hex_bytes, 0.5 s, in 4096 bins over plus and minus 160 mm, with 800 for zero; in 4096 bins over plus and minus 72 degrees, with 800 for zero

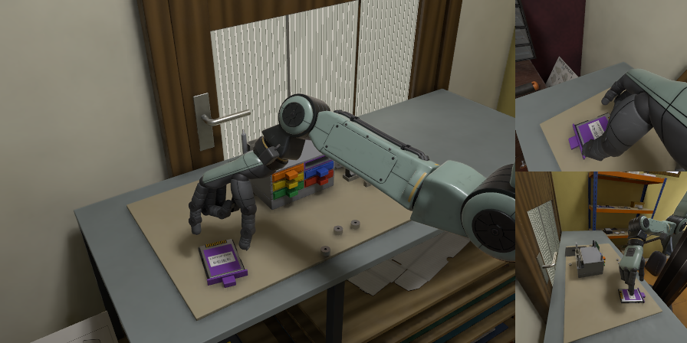R -100 566 699, -18 92 -34, -88 0 47, 55, tips 19 5 149, 19 107 150, 8 53 89, -13 49 79. Base. Camera 654, -3 53 85, 100 6 0

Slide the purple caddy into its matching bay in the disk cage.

82A7A686B6D37C1B0D83F800800800800800800800800800800800800800800800
